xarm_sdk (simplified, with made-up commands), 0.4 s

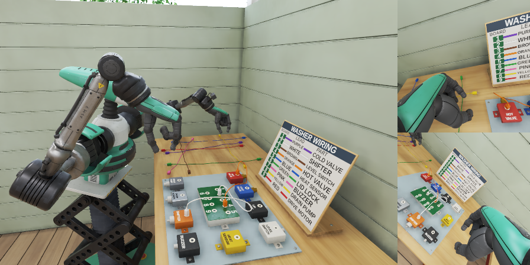R 428 -390 380, -1 0 -100, 85 53 -1, 16, tips 15 25 124, 15 68 126, 7 43 74, -10 40 66, -21 39 60. L 552 238 227, 20 -29 -94, -80 -60 1, 15, tips 15 -25 125, 15 -68 125, 7 -43 74, -10 -40 66, -21 -39 60. Base. Camera 593 -904 594, -14 94 -32, 99 15 0
right.set_servo_cartesian([428.0, -390.0, 379.5, -179.5, -0.2, 121.9])
right.set_gripper_position(139)
right.move_thumb(14.9, 24.9, 124.2)
right.move_index(15.1, 68.1, 125.6)
right.move_middle(6.6, 43.1, 73.9)
right.move_ring(-9.7, 39.9, 65.8)
right.move_little(-21.5, 39.1, 59.6)
left.set_servo_cartesian([552.3, 238.1, 226.6, 179.2, -20.4, -52.9])
left.set_gripper_position(137)
left.move_thumb(15.1, -25.4, 124.6)
left.move_index(15.3, -68.5, 125.4)
left.move_middle(6.6, -43.2, 74.1)
left.move_ring(-10.1, -40.0, 66.0)
left.move_little(-21.2, -39.5, 59.8)
base.move(0.0, 0.0, 0.0)

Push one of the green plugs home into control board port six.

right.set_servo_cartesian([428.2, -390.2, 379.2, -179.4, -0.2, 121.9])
right.set_gripper_position(141)
right.move_thumb(15.0, 25.0, 124.2)
right.move_index(15.0, 67.8, 125.6)
right.move_middle(6.5, 43.3, 73.4)
right.move_ring(-9.7, 39.9, 65.9)
right.move_little(-20.7, 39.0, 59.2)
left.set_servo_cartesian([589.7, 321.3, 198.3, 179.7, -28.7, -27.4])
left.set_gripper_position(134)
left.move_thumb(15.2, -25.5, 124.6)
left.move_middle(6.6, -43.2, 74.2)
left.move_ring(-10.1, -40.1, 65.6)
left.move_little(-21.7, -39.2, 59.1)
